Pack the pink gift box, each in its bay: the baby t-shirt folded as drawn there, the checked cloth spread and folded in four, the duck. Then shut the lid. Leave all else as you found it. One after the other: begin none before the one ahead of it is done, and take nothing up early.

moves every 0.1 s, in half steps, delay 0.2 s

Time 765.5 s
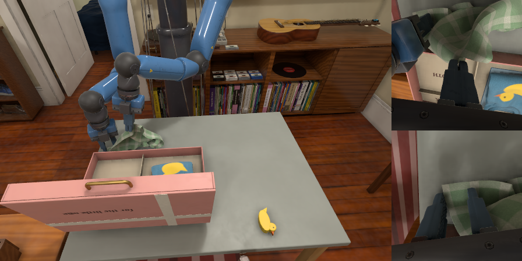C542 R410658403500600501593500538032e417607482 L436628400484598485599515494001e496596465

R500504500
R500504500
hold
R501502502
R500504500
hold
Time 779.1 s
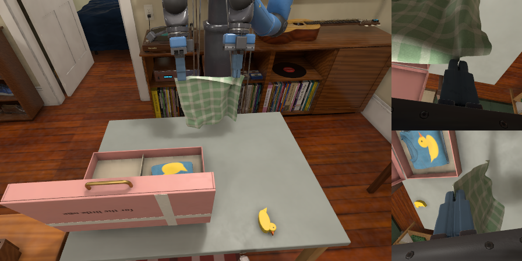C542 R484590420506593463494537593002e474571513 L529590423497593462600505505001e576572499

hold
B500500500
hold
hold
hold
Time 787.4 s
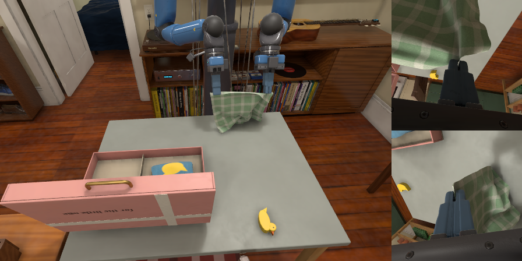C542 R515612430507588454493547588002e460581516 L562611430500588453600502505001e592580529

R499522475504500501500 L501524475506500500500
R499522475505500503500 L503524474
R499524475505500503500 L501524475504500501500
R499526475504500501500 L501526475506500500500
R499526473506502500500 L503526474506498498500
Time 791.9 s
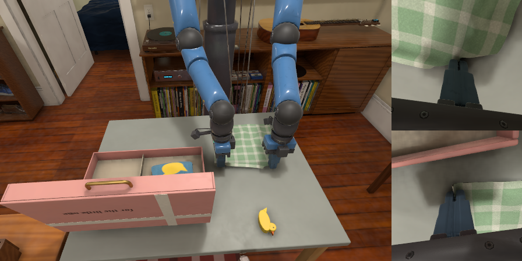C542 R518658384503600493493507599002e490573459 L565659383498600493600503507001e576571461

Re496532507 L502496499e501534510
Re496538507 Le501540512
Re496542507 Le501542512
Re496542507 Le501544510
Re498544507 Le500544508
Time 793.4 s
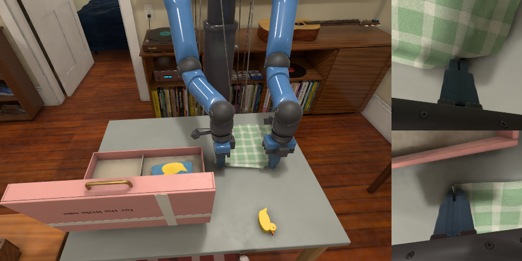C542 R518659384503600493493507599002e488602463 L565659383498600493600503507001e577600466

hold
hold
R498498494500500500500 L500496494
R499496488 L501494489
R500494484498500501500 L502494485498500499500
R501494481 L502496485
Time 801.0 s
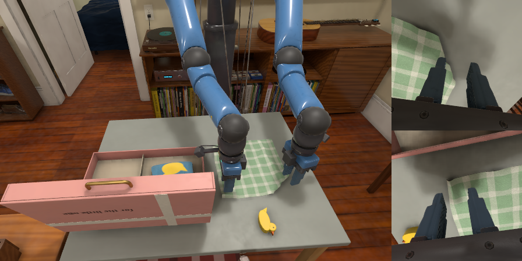C542 R521648355500600495493505600033e496581434 L573648361499600495529495404032e578585444

R499496504 L501500502501520498500
L501498502499518498500
L501500502500516500500
R501498502 L501500502500510500500
hold
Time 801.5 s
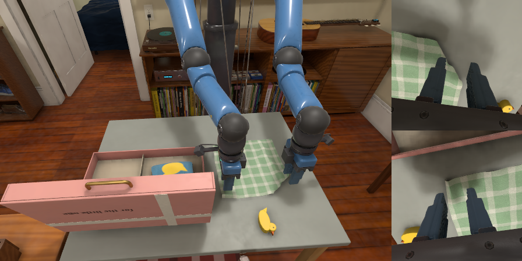C542 R520648356500600495493505600030e496581434 L573647362500600495512495401032e578586445

hold
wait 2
L497498503502492499497
L493500504502484501497
L491502505502480501500
L491502507504478501500
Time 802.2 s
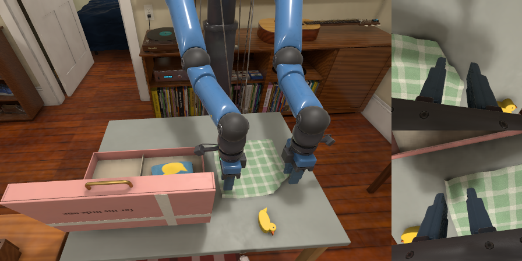C542 R520647356500600495493505600030e496581434 L573647362500600496510496401032e578586445

L491502507505476503500
L493504506505474503500
L493506506504472501500
L493506504504472501500
L493508504503472503500
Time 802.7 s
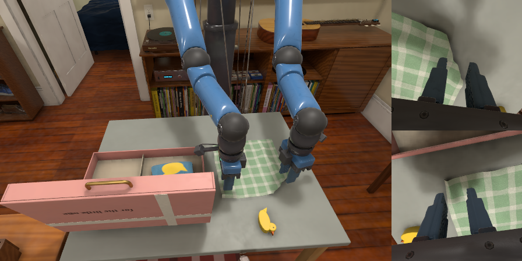C542 R520647356500600495493505600030e496581434 L570648364499600499531500405029e577585444

L493510506503472503500
L495510505505472503500
L497510503505472503500
L498512501504472501500
L498512501504476501500
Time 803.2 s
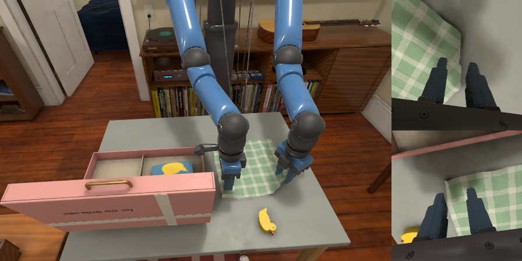C542 R520647356500600495493505600030e496581434 L568651365497600503556504417029e577584443

L498512501502486501500
L501514502500494500500
L501516502500498500500
L501516502
L500510500
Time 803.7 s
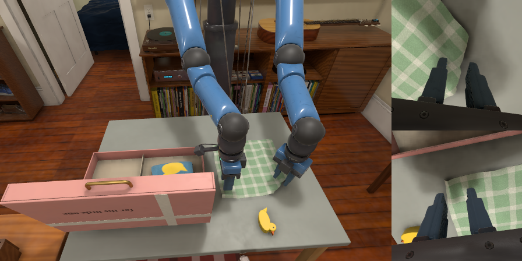C542 R520647356500600495493505600030e496581434 L568654365495600505569507428029e577582441

hold
hold
hold
L501500502
L500504500
L500506500
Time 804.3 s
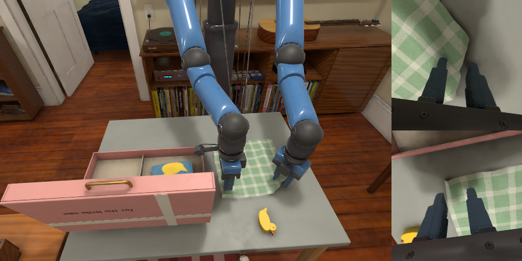C542 R520647356500600495493505600030e496581434 L568657365495600505569507428029e577581440

L500506500
L500506500
L498506501
L499506502
L501506502
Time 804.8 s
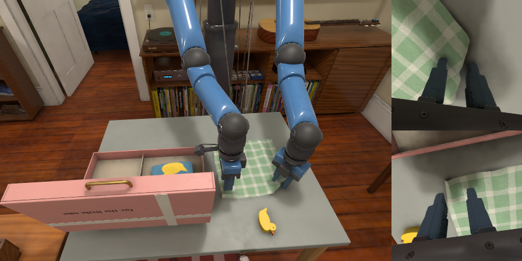C542 R520647356500600495493505600030e496581434 L568659365495600505569507428029e577581440

L501506502
L501508502
hold
hold
L501506502
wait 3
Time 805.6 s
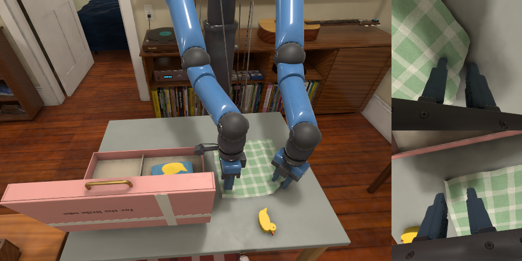C542 R520647356500600495493505600030e496581435 L568659365495600505569507428028e577580439

L499506502500500500495
hold
L497506505502500501490
L495506505
L497506505500500500496
L496506507
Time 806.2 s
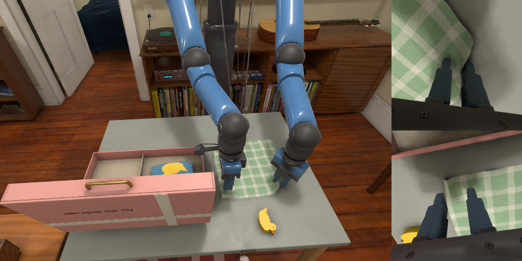C542 R520647356500600495493505600030e496581434 L567659366495600505569507428018e577581440

L496506507500500500495
L496506507
L497508505502500499497
L498508507
L496506507500500500500
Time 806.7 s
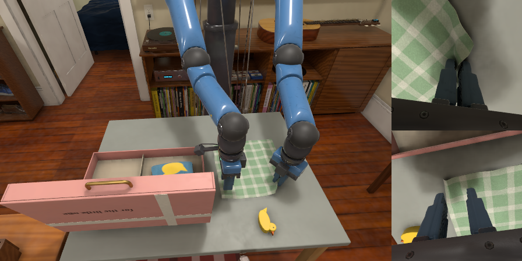C542 R520647356500600495493505600030e496581434 L567659366495600505569507428004e576582441

L496506507
hold
L497508505
L497508505502500499495
hold
hold
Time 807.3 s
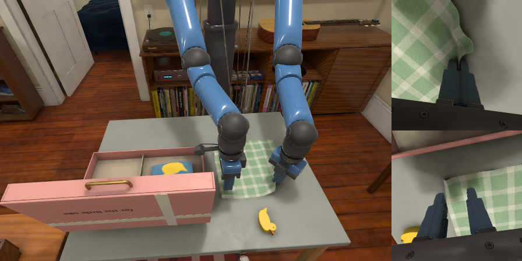C542 R521647356500600495493505600030e496581434 L566659367495600504570507429003e576583442

hold
hold
hold
L500498500498500499500
L501494502495500495500
L499488502494500493500
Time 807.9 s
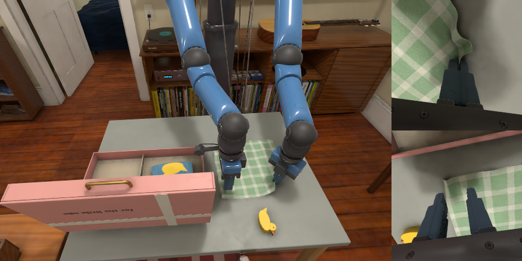C542 R520647356500600495493505600030e496581434 L566659367495600505570507429002e576583442

L499482502492500492500
L501482502491502490500
L501484502491502490500
L501484502489500489500
L498484501486500487500
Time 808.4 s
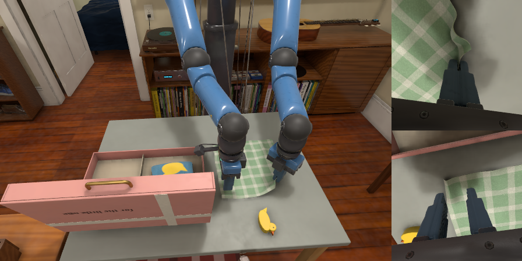C542 R520647356500600495493505600030e496581434 L566656367502600498569497428002e575588447

L498486501486500487500
L499486502486500485500
L499486502484500486500
L497488503484500486500
L497490503486500485500
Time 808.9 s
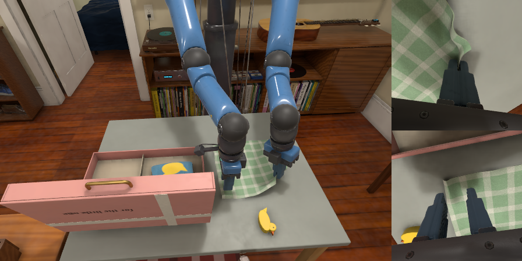C542 R520647356500600495493505600030e496581434 L566652368514598486568481429002e573593455

L497490503486500485500
L495492504488500487500
L497494505488498487500
L497496505489500489500
L497494505489500491500
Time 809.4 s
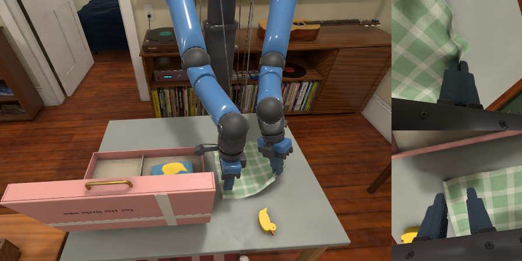C542 R520647356500600495493505600030e496581434 L565649368526593473564462433002e570598462

hold
hold
hold
hold
L500502500497500497500
L500504500495500495500
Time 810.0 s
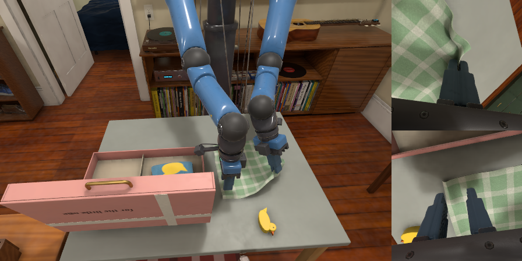C542 R520647356500600495493505600030e496581434 L564648369532589467562454436002e569599465

L500508500495500495500
L498508501495500495500
L499508502494500493500
L499510502494500493500
L499512502494500493500
